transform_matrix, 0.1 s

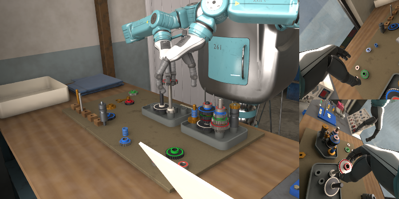R 449 -16 973, 0 -1 -100, 62 79 -1, 49, tips 15 12 124, 24 76 125, 7 76 125. L 567 150 1013, -1 0 -100, -94 34 1, 79, tips 15 1 124, 24 -94 125, 6 -94 125. Base. Camera 1048 652 1227, -57 -75 -34, -78 62 -6
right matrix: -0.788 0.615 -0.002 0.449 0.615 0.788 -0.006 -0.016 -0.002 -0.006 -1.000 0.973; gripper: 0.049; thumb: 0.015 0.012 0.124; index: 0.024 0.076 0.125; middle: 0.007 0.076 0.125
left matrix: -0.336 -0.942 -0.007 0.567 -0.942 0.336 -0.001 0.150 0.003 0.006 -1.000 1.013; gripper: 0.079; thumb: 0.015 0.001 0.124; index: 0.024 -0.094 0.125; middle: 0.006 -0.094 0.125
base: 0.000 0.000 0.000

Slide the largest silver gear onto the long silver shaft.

right matrix: -0.788 0.615 -0.003 0.448 0.615 0.788 -0.006 -0.016 -0.001 -0.006 -1.000 0.969; gripper: 0.034; thumb: 0.016 0.026 0.123; index: 0.023 0.068 0.124; middle: 0.007 0.070 0.123
left thumb: 0.015 0.000 0.124; index: 0.024 -0.094 0.126
